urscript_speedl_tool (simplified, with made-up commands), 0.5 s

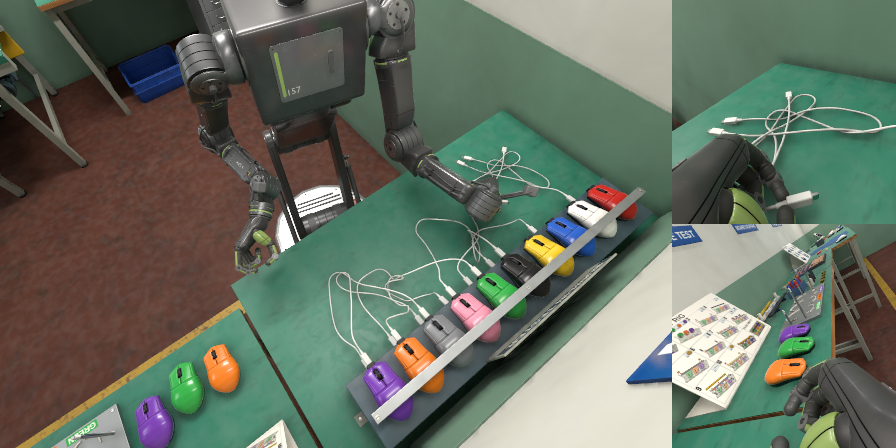R -217 750 287, 48 35 -80, -86 1 -51, 10, tips 17 29 107, 18 65 108, 6 43 74, -10 40 66, -22 39 59. L 425 830 515, 50 87 -1, -4 1 -100, 0, tips 18 -35 106, 19 -53 108, 6 -45 62, -10 -43 56, -22 -42 51. Base. Camera 855, -5 87 48, 100 5 0

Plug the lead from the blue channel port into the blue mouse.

right: speedl(in_tool([-0.001, 0.003, 0.000, 0.00, 0.00, 0.00]), a=5)
right: rq_move(228)
right: set_thumb([0.000, 0.000, 0.000])
right: set_index([0.000, 0.000, 0.000])
right: set_middle([0.000, 0.000, 0.000])
right: set_ring([0.000, 0.000, 0.000])
right: set_little([0.000, 0.000, 0.000])
left: speedl(in_tool([-0.001, 0.001, -0.002, 0.00, 0.00, 0.00]), a=5)
left: rq_move(255)
left: set_thumb([0.000, 0.000, 0.000])
left: set_index([0.000, 0.000, 0.000])
left: set_middle([0.000, 0.000, 0.000])
left: set_ring([0.000, 0.000, 0.000])
left: set_little([0.000, 0.000, 0.000])
set_base([-0.079, 0.071, -0.005])
